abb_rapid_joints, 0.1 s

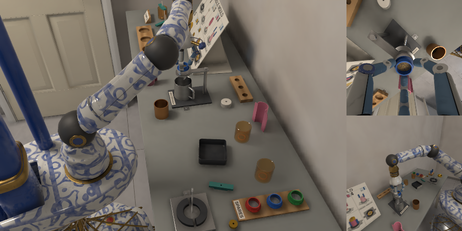R joints 12 52 74 78 -50 85 -118, 525 245 961, 0 0 -100, -100 5 0, 44, tips 0 -30 147, 27 15 147, -26 15 147. Torso joints 459. Base. Camera 57 -747 1707, 28 67 -68, 91 -41 -3
MoveAbsJ [11.5,52.5,74.1,77.9,-50.0,84.8,-118.2], vmax, fine, tool0;
g_MoveTo 43.8;
Set_thumb [0.0,-29.5,146.6];
Set_index [26.5,15.4,146.5];
Set_middle [-25.7,14.5,146.7];
Set_torso [459.1];
Set_base [0.0,0.0,0.0];

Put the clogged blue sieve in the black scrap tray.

MoveAbsJ [11.5,52.6,74.0,78.4,-50.1,84.4,-117.9], vmax, fine, tool0;
g_MoveTo 35.8;
Set_thumb [0.0,-24.5,146.6];
Set_index [22.5,13.4,146.5];
Set_middle [-20.7,12.5,146.7];
Set_base [-0.1,-0.2,0.0];
